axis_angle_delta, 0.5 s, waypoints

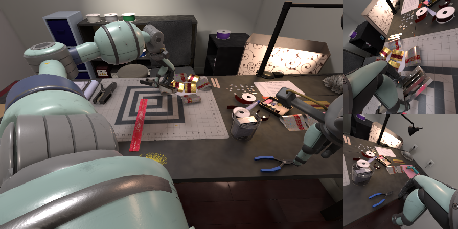R 450 60 190, 0 0 -100, 100 0 0, 46, tips 15 17 124, 21 77 126, 4 78 125, -12 78 122. L 429 604 104, -33 6 -94, -94 -15 32, 43, tips 14 -13 124, 21 -71 125, 4 -72 125, -12 -72 122. Camera 96 68 490, 43 60 -67, 81 -59 -1

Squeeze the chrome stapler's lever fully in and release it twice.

right position: 0.0 0.0 0.0; gripper: 4.6; thumb: 0.0 -0.1 0.0; index: 0.0 0.0 0.0; middle: 0.0 -0.1 0.0; ring: 0.0 0.0 0.0
left position: 0.8 -4.6 0.2; rotation: -0.33 0.49 0.81 20.5; gripper: 2.8; thumb: 0.1 -3.4 -0.8; index: -0.1 1.9 -0.5; middle: 0.0 0.8 -0.2; ring: 0.0 0.5 -0.1
